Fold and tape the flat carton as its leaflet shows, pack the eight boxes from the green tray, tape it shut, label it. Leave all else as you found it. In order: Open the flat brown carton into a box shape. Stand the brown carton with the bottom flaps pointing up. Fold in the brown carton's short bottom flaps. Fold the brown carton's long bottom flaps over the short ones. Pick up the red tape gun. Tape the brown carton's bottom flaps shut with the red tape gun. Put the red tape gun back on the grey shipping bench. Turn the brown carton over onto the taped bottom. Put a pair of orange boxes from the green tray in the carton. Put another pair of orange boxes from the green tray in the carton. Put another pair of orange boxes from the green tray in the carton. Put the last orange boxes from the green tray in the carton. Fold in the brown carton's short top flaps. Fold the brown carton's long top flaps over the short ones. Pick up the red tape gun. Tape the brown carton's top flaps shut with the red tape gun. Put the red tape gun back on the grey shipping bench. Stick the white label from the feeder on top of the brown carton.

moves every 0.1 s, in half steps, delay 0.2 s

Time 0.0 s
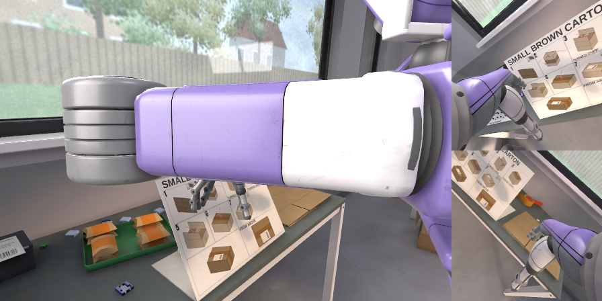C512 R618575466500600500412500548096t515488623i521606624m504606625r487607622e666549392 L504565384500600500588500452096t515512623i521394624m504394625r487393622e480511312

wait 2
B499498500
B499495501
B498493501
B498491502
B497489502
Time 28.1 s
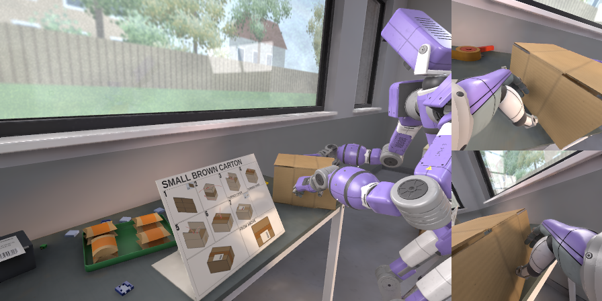C512 R611599571457561433410475534055t515511624i521582625m504582626r488582622e709571550 L596599498545571555578500437055t515488624i521418625m504418626r488417622e615560384

R488450485491500473500 L492450497
R485444484483500464500 L486442491i501496500
R483450483479500460500t503501500 L487448489502502501500
R483458483475500459500 L487454489500504500500i502494501
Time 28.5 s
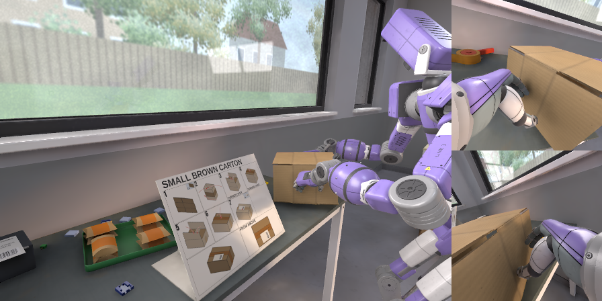C512 R609591569467563429407492536055t513512624i520582625m504582626r488582622e711566557 L595591498544571555579500438053t515488624i520422625m504418626r488417622e614558383

R485462484474502456500i502500501 L487458489i502494501
R484470481474504456500t504500501 L485466488i503493501
R482476480474504456500 L484472486502500501500i503493500
R480482478474504456500t504499501 L484476486i503493500
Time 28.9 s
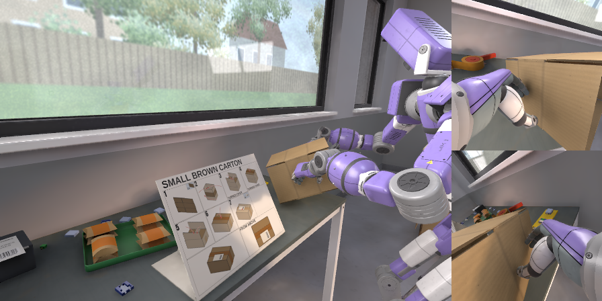C512 R606583565485556419410527535054t513513624i521583626m504582626r488582622e704557567 L591583494544571554578500437053t515488624i520421625m504418626r488417622e611553381

R481484476474506456500t504499500i501498500 L484478486503498499500i503492500
R481490476474508456500t504499500 L486486486503494499500
R482496474474510456500 L488492487500490500500e501490485
R482502474474510456500t504499500 L487498489500488500500i503493500
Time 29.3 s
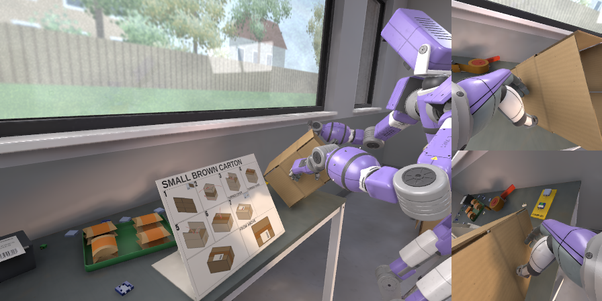C512 R603579562496543410426559531055t515512625i521582626m504582626r488582622e693552571 L587579490542571557580500440055t515488624i521419625m504418626r488417622e611551377

R484506475474510456500t503499500 L489500490502486501500
R486512475476508455500 L495508492502482501500
R487518478478506456500 L499516497500478500500
R489524483480506456500t501499500i501498500 L502522501501476498500i503497501
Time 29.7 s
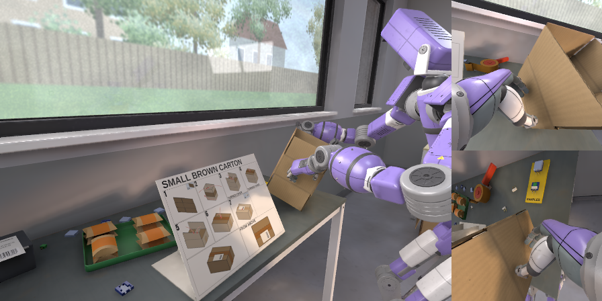C512 R600580558500527404451584523055t517512625i521582626m504582626r488582622e683551570 L584580487535571561587500450056t515488624i521416625m504418626r488417622e614551374

R490528486481506459500 L505526504503474499500
R495524490487502472500t500499500i501497500 L505524504502478501500i502500501
R498520495492500486500t500499500i501498500 L504518501502484501500i502502500
R502508505500498500500i500498499 L496508492502496501500
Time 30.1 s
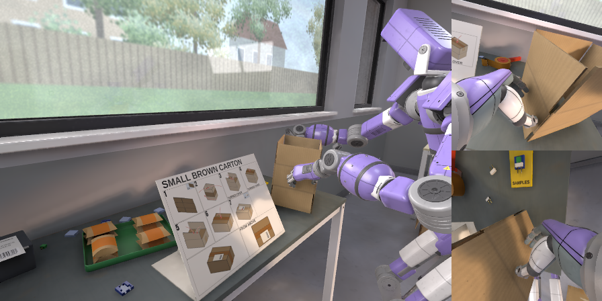C512 R599585556502514401477596513055t516511624i522582626m504582626r488582622e672551568 L583585487523571567595500467057t515488624i522413626m504418626r488417622e620558375

R507498515508498512500 L491498484503504499500i501503500
R506488517522494532500i499500500 L484492486i499503500
R504484508532490550500t499501500i499502501 L482488496501500496500i498503500
R503480503535490560500 L482486502504498495500
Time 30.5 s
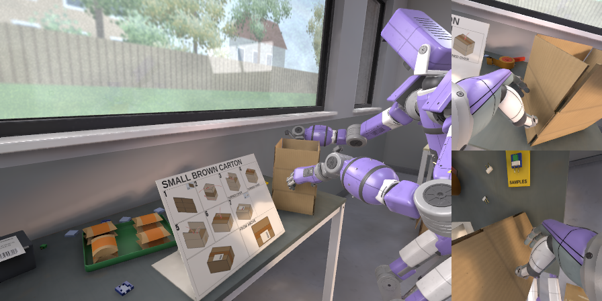C512 R599585558503521402468593519055t516511624i522580625m504582626r488582622e675551569 L582585485523570568595500468056t515488624i523417626m504418626r488417622e621557374

R504480501537490563500i500501500 L484486503504496495500
R504480501538488563500 L484486503504496495500
R504482501537488561500 L484488503504496495500
R504484501535490560500 L484488503504496495500
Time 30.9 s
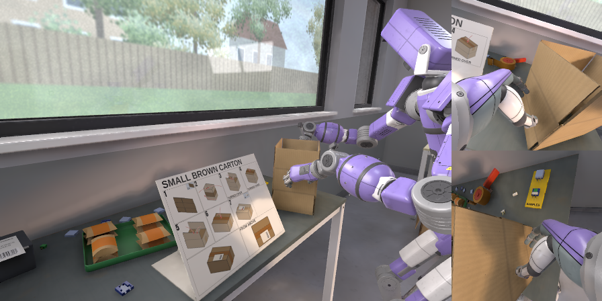C512 R600582559495547412430561536055t515512624i521582626m504582626r488582622e691553571 L578582485524567570595497470055t515488624i521418626m504418626r488417622e619556374

R504484501535490560500 L484488503503496497500
R504488500532490552500 L485488501503496497500
R504492500524492539500 L489492500
R502496501513496522500 L493496502501498498500
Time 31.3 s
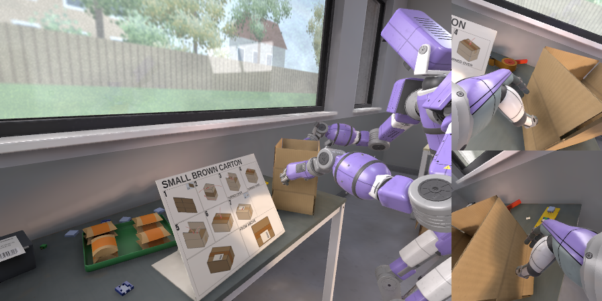C512 R600580559478563425410517540055t515512624i521582625m504582626r488582622e704556568 L575579486524565572596495473055t515488624i521418626m504418626r488417622e618556375

hold
R500500500499500502500
hold
hold
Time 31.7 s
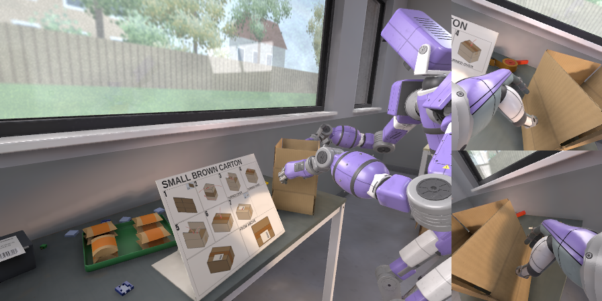C512 R600579560473565428408505539055t515512624i521582625m504582626r488582622e707558566 L574579486524564573596494474055t515488624i521418626m504418626r488417622e617556376

R499482502501502498500t500503500i500497500m500497500r500497500 L499482497498500499500t500497500i500503500m500503500r500503500
R499462504504502495500t500508500i500492500m500491500r500492500 L497464497494498500500t500492500i500508500m500509500r500509500
R499452504506502496500t500512500i500488500m500488500r500488500 L497452497493498502500t500488500i500512500m500512500r500512500e478476501
R499456502506502496500t500505499i500497499m500498499r500494500 L499454497494498500500t500496499i500503499m500502499r500507500
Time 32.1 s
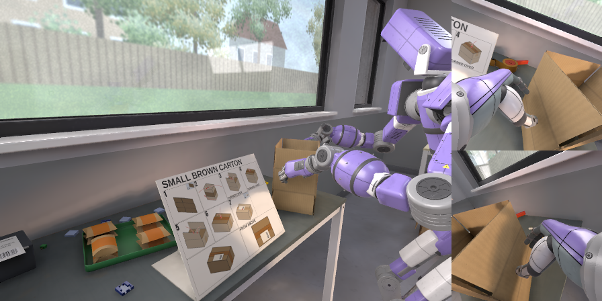C512 R600575560473566429409506540049t515515625i521579625m504578626r488579622e707556567 L574575485523566572596494474049t515486624i521421626m504422626r488421622e616554376

R500456504506504496500t501518496i500490498m500495498r500495500 L499454497494496500500t501483497i499510498m500505499r500505499
R499454504504504495500t500502500i500497500m500497500 L498456499494496500500t500498500i500503500m500503500
R496456494503502497500t500498501i500500501m500499501 L501456509494498500500t499499501r500502500
R492464482503500497500t501509498i500494499m500496499 L505462521494498500500t500493499i500505499m500503499
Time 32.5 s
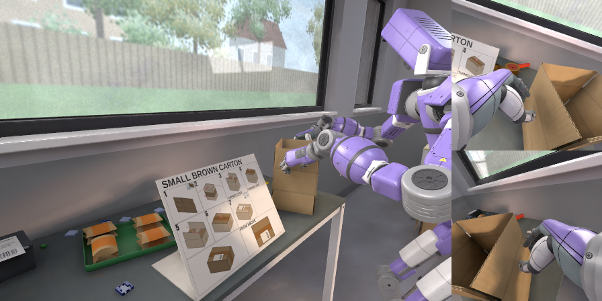C512 R600566561474569433410507543025t516529623i521568624m504570624r488571622e706550571 L573566485521569569597493477026t516472623i521432625m504429625r488429621e612550377

R486474463505500498500t500499500i500500501m500499500 L513472539493500502500t500501501i500499500m500501500
R482484446510500497500t500508498i500495499m500497499 L520484554492500504500m500499500
R477498436515500495500t499493502i500503501m500501501 L523498564485500505500m500499501
R477510436520498492500i500502500 L522510566478502507500t501503500
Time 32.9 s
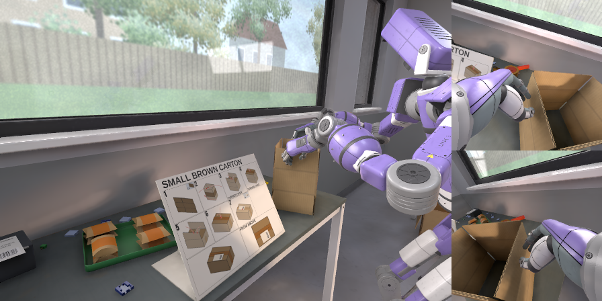C512 R597560554475573436410507543023t515530623i521567625m504568625r488570622e703548573 L576560492520573566597493478026t514473624i521432625m504431625r488430622e606550386

R479518437522486487500t501492502i500504501 L521518563475514504500t502503500
R478524439520472480500t502493501 L520524561473528498500t503503500e466476575
R478526445518458475500 L518526556469542491500
R479528452517450472500t501500500i501502500 L514528550468550488500t501500500
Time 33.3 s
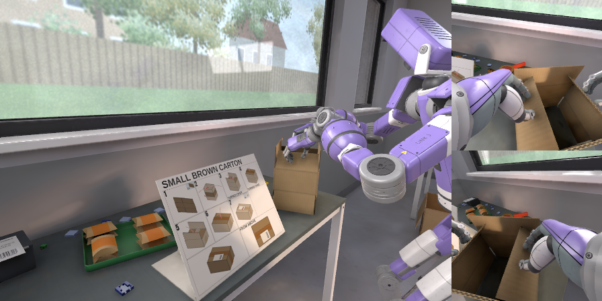C512 R593563542488583446407510536031t515524625i520569625m504569625r488570622e691548573 L580563504524583550595491471030t515476624i521431625m504431626r488430622e600549402

R487540461520452473500t500502500i501501500 L513540539468548495500t500499500
R493556472527460480500i500499500m500502501 L512556526467540503500
R500570487533474487500m500501500 L506568507464524510500m500499500r500496501
R507572505538488490500r500504501 L499570491466510517500
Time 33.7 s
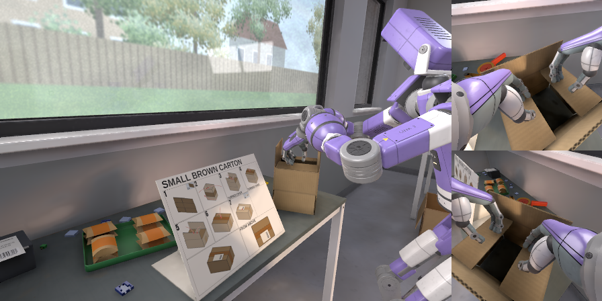C512 R591571535518591462403523509031t515524625i521571626m504569625r488567621e674548571 L583571511538591518581477446030t516476624i521430625m504431626r488433621e595542416

R512566519539494493500r499505502 L495564479467502520500r499495502
R512554526536498494500r499506502 L491554471470500519500r499494502
R508534520523500496500 L491534478481500512500
Lr499495501
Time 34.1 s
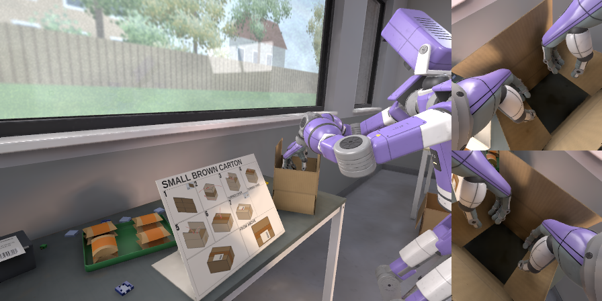C512 R593584539524596488404525510030t515524624i521569626m504570625r488569621e673549569 L582584507527596494581474448030t515476624i521430625m504430625r488431621e595542422

hold
L498502499500498500500
Lr499498500
Lr499499500
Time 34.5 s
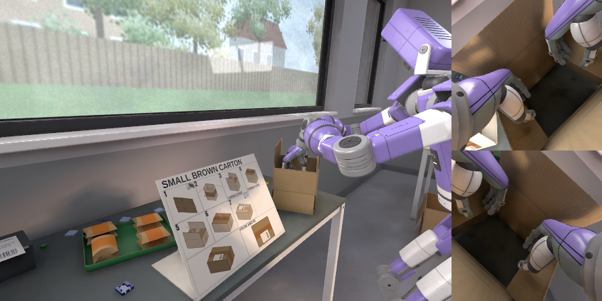C512 R594585540525596492404526511030t515524624i521569626m504570625r488571622e673549569 L582585505525597491582474448030t515476624i521430625m504430625r488428622e595542422

Rr499501500
hold
Lr499500501
Rr499500500
hold
Lr500501500
hold
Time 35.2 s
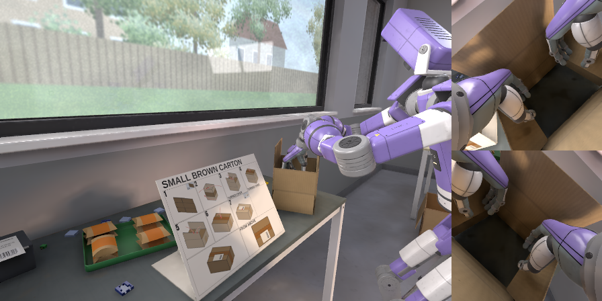C512 R594585540525596492404526511030t515524624i521569626m504570625r487571622e673549569 L582585505524597491582475449030t515476624i521430625m504430625r487429622e595542422

Rr500499500
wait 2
Rr500499500 Lr500501499
hold
Rr500499500
hold
Rr500499500
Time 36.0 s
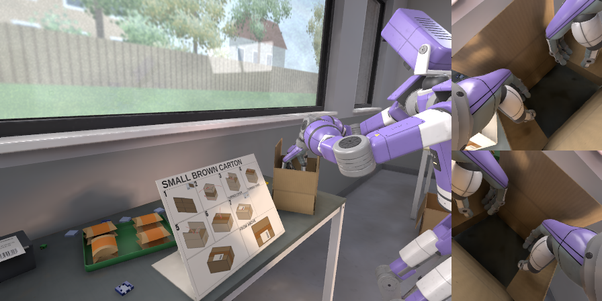C512 R594585540525596492404526511030t515524624i521569626m504570625r488570622e673549569 L582585505525597491582474449030t515476624i521430625m504430625r488430621e595542422

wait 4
Lr499501501
hold
hold
Rr499499500 L501500498
hold
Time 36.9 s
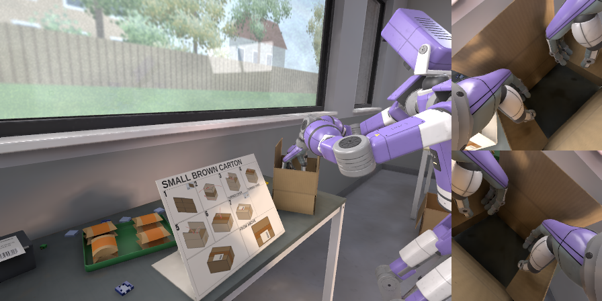C512 R594585540525596492404526511030t515524624i521569626m504570625r488570622e673549569 L582585505525597491582474449030t515476624i521430625m504430625r487431622e595542422

hold
Lr500500499
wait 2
R496486492489500502500t500505500i500494500m500495500r500494500 L502486511509500493500t500495500i500505500m500505500r500505500
R492470482475500504500 L505470521522500487500
R491450478464502504500t500505500i500494500m500495500r500494500 L506450524530498481500i500505500m500505500r500505500e497498480
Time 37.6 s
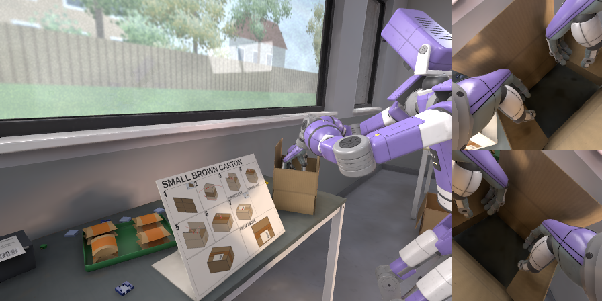C512 R593584539525596489404526510028t515525625i521568626m504569625r487569622e673549569 L582584506526596493581474448028t515475624i521431625m504431625r487431622e595542422

R492436482462504505500t500505500i500493500m500495500r500494500 L504436518532496482500t500496500i500505500m500505500r500505500
R496418494471506504500t500504500i500494500m500495500r500494500 L500416506526494486500t499496500i500505500m500505500r500505500
R502410507484504503500t500505500i500493500m500495500r500494500 L498408493514496492500t499496500i500505500m500505500r500505500
R505398517500498500500t500505500i500493500m500495500r500494500 L495398483500502500500t500496500i500506500m500506500r500505500
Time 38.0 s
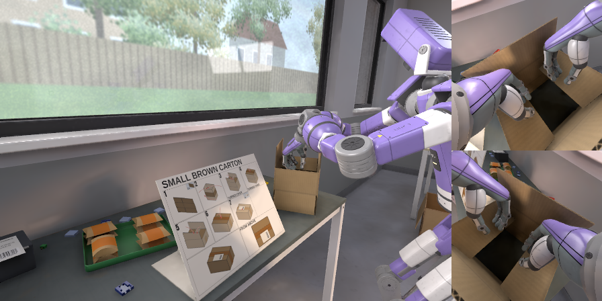C512 R592572535521592466403525506014t515532625i521559626m504562625r487560622e673548570 L583571511537592514580476445016t515469624i521438626m504438626r488438622e594541417

R501400520511492500500t500505500i500493500m500495500r500494500 L502400477492508505500t500496500i500505500m500505500r500505500
R477404515516480508500t500505500i500494499m500495500r500494500 L524404475492516516500t500496500i500506500m500506500r500505500
R451416505518466515500t500505500m500495500 L550416474495522524500t500495500i500506500m500506500r500505500e485450490
R430432498516456521500t500505500m500495500 L572432478502528529500t500495500r500505500
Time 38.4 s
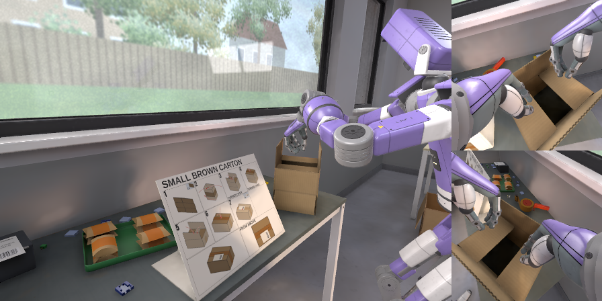C512 R591551539520594471402522501001t515537625i521552626m504556625r487553622e666538572 L584550506533594510578478441004t515464624i521445626m504445626r488444622e590531417

R420448492514452526500t500505498i500497499m500498499 L587448483506532530500t500495500
R419478487509454527500t501518493i499490496m500495497 L599480496510534529500
R423504484504456525500t502522491i499487495m500495497 L603508508514534526500t501490496i499507497m500503498
R423522482502456524500t501512496i499492497m500498499 L605526516517536523500t502478490i499514494m500507496
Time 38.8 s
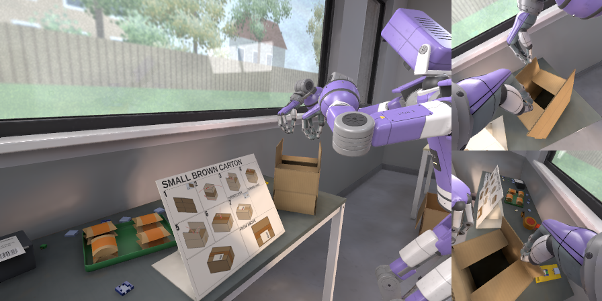C512 R575540538511598486405507471000t515542624i521551626m504551624r487551622e652532567 L601540503514599509566498425000t515460625i521448626m504449626r488449622e589526416

R425534483500458523500t501501500i499497499m500501501 L604536519518534521500t503474487i498517492m501508496
R444558484499470519500 L578558525513524516500t503482493i498512495m501505498
R465580485500482511500t501501499 L550574531507514509500t501493497i497506497m500501499e519548513
R481586489i500497499 L527578531t500501500i498501499m499499500e518544509
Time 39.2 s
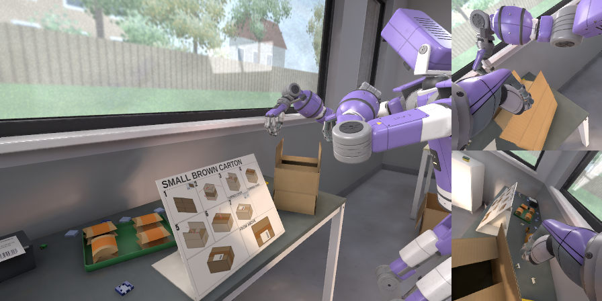C512 R560547534500599488417493445000t514542624i521551626m504551625r487551622e644533560 L620548507501598518547516413000t515455623i523450625m505451625r488449622e591534420

R489570490 L514566525t500501499i500502499
R498542495 L506540513
R501514498
hold
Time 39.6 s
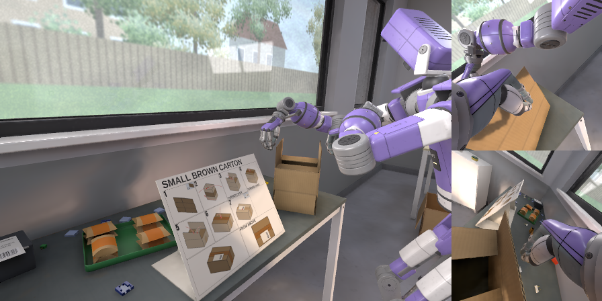C512 R557561532499599488419492442000t514542624i522551626m504551625r487551622e645540557 L625561512500598519544517412000t514458623i521448625m504450625r488449622e595542421

Lm500501500
R502500501 L497500501
R512498496 L490498505
R526494493 L480494508
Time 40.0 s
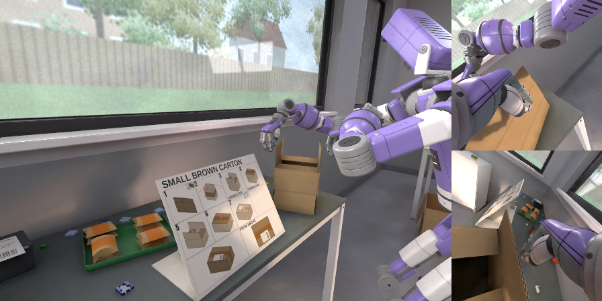C512 R557561532498599488419492442000t514542624i522551626m504551625r487551622e645540557 L624561512500598519545517412000t514458623i521449625m504451625r488449622e595542421

R540492489 L471492510t501498500
R545492487 L463494514
R543500486 L455498517
R539504487 L451504518
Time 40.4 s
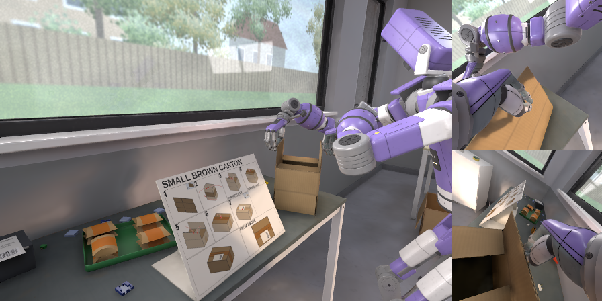C512 R564560530498599488419492443000t514542624i522551626m504551625r487551622e651543561 L619560514500598519544517412000t514458623i521449625m504451625r488450621e594540420

R538510484 L446508518
R537516486t503509498i499491497m500498499r500496500 L446514518
R538524484t505523490i498481492m501493497e538516514 L447522517e498498489
R537536486t507535479i496473486m501489494 L452532514e500502489
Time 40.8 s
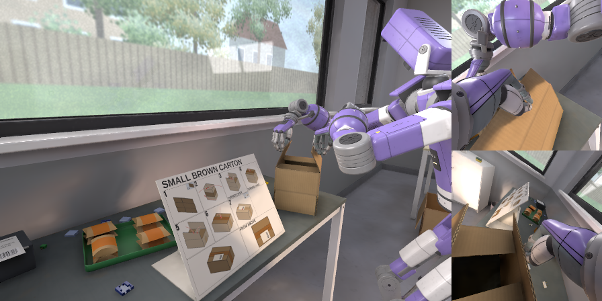C512 R572561527498599488419491443000t513543623i522552626m504552625r487550622e657546563 L609561518500598519544517412000t514458623i521449625m504451625r489455619e593539419

R534546489t507532481i497475487m501490494 L462540511
R526550493t507529483i498479489r500504499 L473542509
R517536495t507528484 L483532506
R504514500t507529483i497480489r500503500 L496510500i500503499m500498501
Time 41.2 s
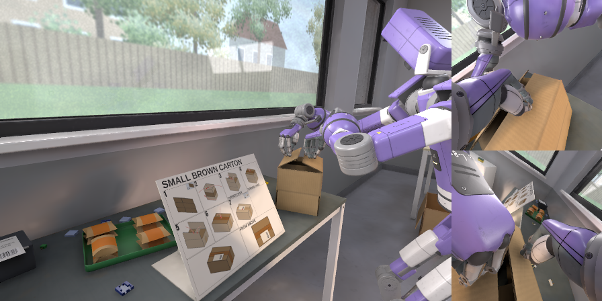C512 R578567525498599488418491443000t512548622i522548625m503551625r487548622e664549565 L602568521500598519545517412000t515459623i521449625m504453623r488453620e594541418

R485480505t507530482m501489494 L522478491
R466450511t507530481i497479488 L546448485
R458428516t508529481 L553428483
R461420513t507523486i498484491m503491495 L547420483e485460518
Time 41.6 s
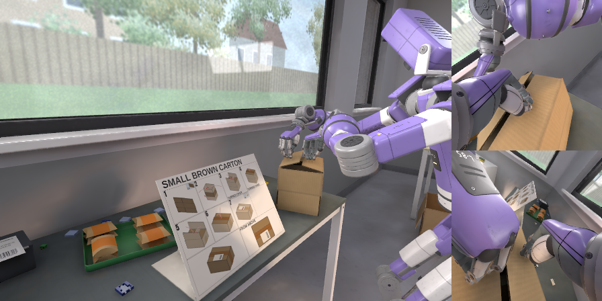C512 R576564526498599488419492443000t512552620i521546624m501551625r487551622e660547565 L605564519500598519545517412000t515459623i522449625m504451625r488449621e594540418

R471428509499500502500t505517489i499488494m503492496 L535430487e485458518
R481442506t504510494i500493497m503494497 L524444492500502500500
R490468505t503502498i502497500m502496499 L511468498
Rt501494501i503502501m502499500
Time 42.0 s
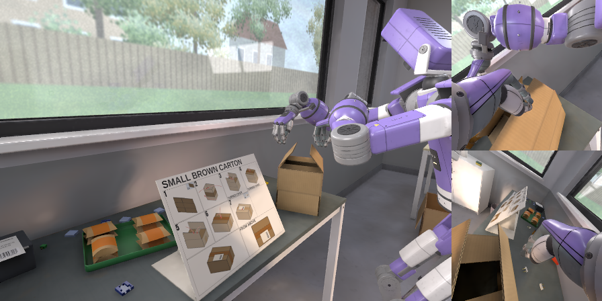C512 R569549528498599488419491442000t512551620i520546624m502552625r487551622e652539564 L613549516500598520544518412000t515459623i522449625m504451625r488449622e591532422

Rt500493501i501503501m501499500
Rt499494501
hold
Ri501503501 L500500500e490466492
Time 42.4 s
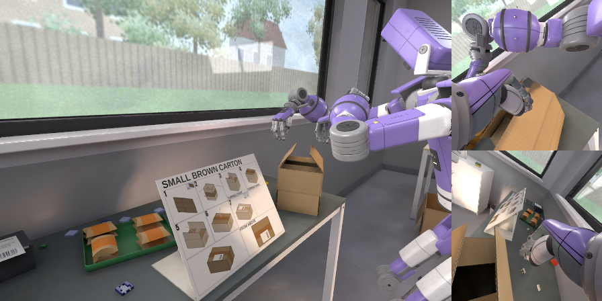C512 R569548528498599488419491442000t513548620i523547624m504551625r487551622e651538563 L613548516500598519544518412000t515459623i522449625m504451625r488449622e591531423

Le482434485
Rt498495501m500501500 Le480416484
Le486418486
Le491416490
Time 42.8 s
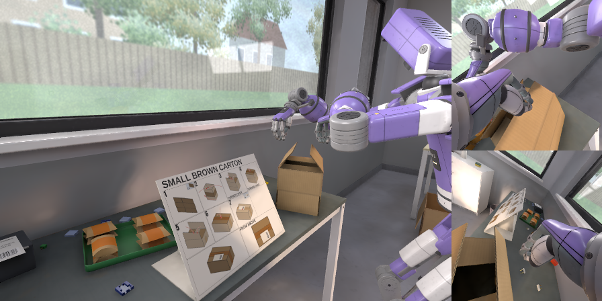C512 R569548528498599488419491442000t513548620i524548624m504551625r487551622e651538563 L613548517500598519544518412000t515459623i522449625m504451625r488449622e588520420

Ri501503501 Le496418494
Le501414496
Rt498487502i501504501m499500501 Le506416500
Rt498490502 Le510420502
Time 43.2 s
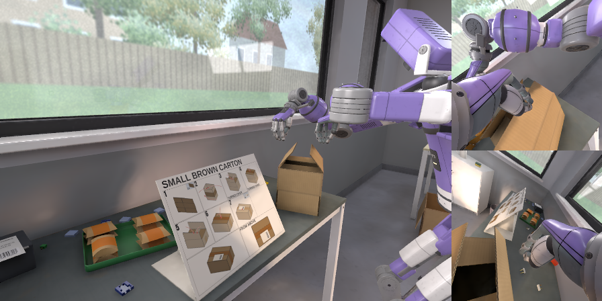C512 R569548528498599488419491442000t513546620i525550625m504551625r487551622e651538563 L613548517500598519544518412000t515459623i522449625m504451625r488449622e587503419

Ri500501501
Rt500496501i499499500
Rt501498501i498498500m501500500
hold
